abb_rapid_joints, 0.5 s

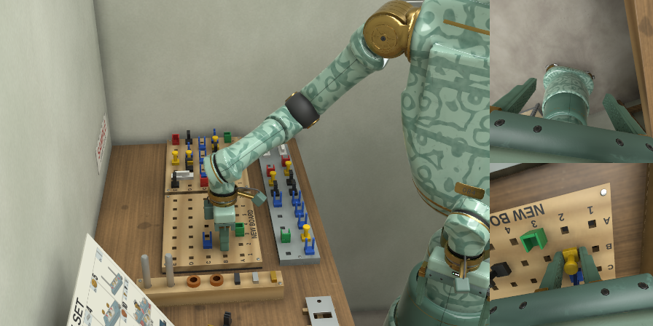R joints -1 39 6 87 72 -106 -100, 333 -494 835, 0 0 -100, 80 59 0, 27. L joints 14 -3 -35 102 65 -149 98, 346 43 899, 0 0 -100, 0 -100 0, 110. Torso joints 441. Base. Camera 1315 165 1774, -73 -45 -52, -52 85 0
T_ROB_R: MoveAbsJ [-1.4,39.0,6.4,87.0,72.5,-105.5,-100.0], vmax, fine, tool0;
T_ROB_R: g_MoveTo 26.9;
T_ROB_L: MoveAbsJ [14.4,-3.2,-35.5,102.1,65.4,-149.0,98.1], vmax, fine, tool0;
T_ROB_L: g_MoveTo 110.0;
Set_torso [440.5];
Set_base [0.0,0.0,0.0];

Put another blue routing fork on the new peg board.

T_ROB_R: MoveAbsJ [-2.8,42.2,7.9,92.9,78.6,-111.5,-94.1], vmax, fine, tool0;
Set_base [0.0,0.1,0.0];
